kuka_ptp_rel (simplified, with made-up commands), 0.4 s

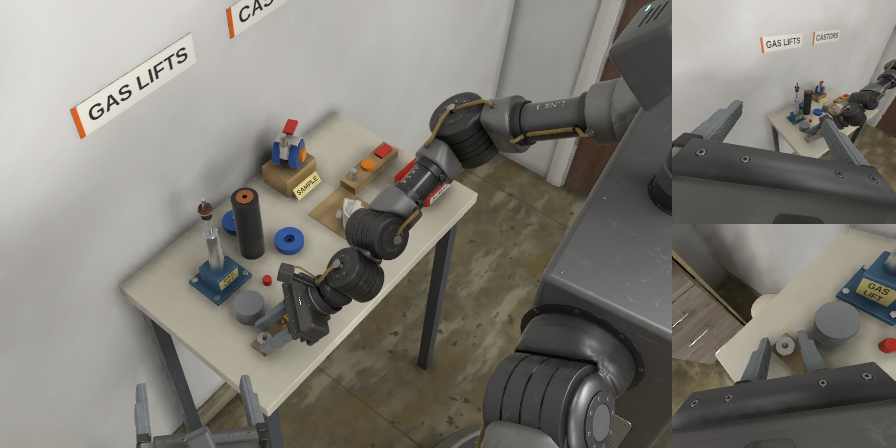R joints 59 3 -102 81 -12 -42 -95, 543 150 31, 54 54 -65, 71 -71 0, 38. L joints -32 60 51 131 -42 15 -119, 426 401 368, 75 -64 -20, -67 -70 -26, 110. Torso joints 738. Camera 64 642 1179, 35 -52 -78, -84 -55 -1

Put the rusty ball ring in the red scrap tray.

R: PTP_REL {A1 3.99, A2 2.05, A3 8.72, A4 5.61, A5 -12.67, A6 -5.99, A7 8.18}
L: PTP_REL {A1 0.00, A2 0.00, A3 -0.02, A4 -0.08, A5 0.00, A6 0.05, A7 -0.05}
